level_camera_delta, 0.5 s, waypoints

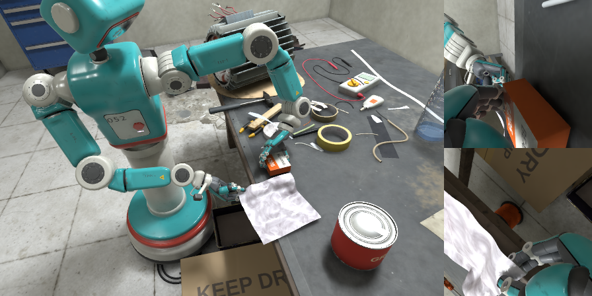R 3 535 434, 97 -21 -11, 21 98 -2, 0, tips 11 27 81, 16 36 82, 4 35 82, -6 27 41, -14 26 37. L 100 534 526, 12 79 -60, 98 0 19, 57, tips 11 3 82, 15 -64 82, 3 -64 83, -8 -77 76, -19 -75 63. Camera 552, -6 66 75, 100 10 0

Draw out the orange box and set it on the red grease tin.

R500500500500500500501t500501500i500499500m500499500l500500500 L511411491500470500485t501480501i500514501m499508500r500501500l500500500
